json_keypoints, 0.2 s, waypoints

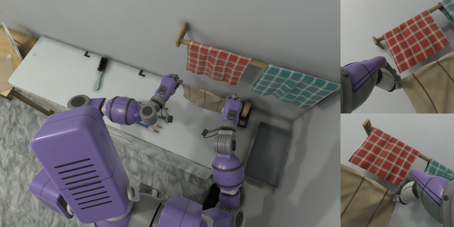R 579 -204 1094, 72 13 -68, 69 -1 73, 0, tips 14 41 125, 21 50 125, 4 49 126, -13 47 122. L 582 30 1096, 72 -15 -67, -68 0 -73, 0, tips 15 -41 125, 23 -50 126, 4 -46 124, -12 -47 122. Base. Camera 144 -190 1965, 30 21 -93, 39 -92 -8
{"right": {"points": [491.9, -219.9, 1175.4, 571.7, -204.0, 1086.6, 585.4, -204.1, 1101.2], "thumb": [13.6, 40.8, 125.2], "index": [20.5, 49.7, 125.4], "middle": [4.4, 49.4, 125.8], "ring": [-12.6, 46.5, 121.9]}, "left": {"points": [495.1, 47.9, 1176.8, 575.1, 30.1, 1088.6, 588.8, 30.0, 1103.2], "thumb": [14.8, -41.4, 124.7], "index": [22.9, -50.5, 125.7], "middle": [4.3, -46.1, 123.9], "ring": [-12.5, -47.1, 121.7]}, "base": [0.0, 0.0, 0.000]}

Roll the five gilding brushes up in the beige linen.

{"right": {"points": [494.0, -219.6, 1159.3, 573.5, -203.7, 1070.2, 587.3, -203.9, 1084.7], "thumb": [16.3, 59.0, 119.2], "index": [19.7, 39.7, 121.8], "middle": [4.8, 44.3, 123.4]}, "left": {"points": [496.4, 47.4, 1159.5, 576.0, 29.6, 1070.9, 589.7, 29.6, 1085.5], "thumb": [16.4, -57.3, 118.5], "index": [20.3, -39.3, 121.2], "middle": [4.4, -44.7, 123.3]}}
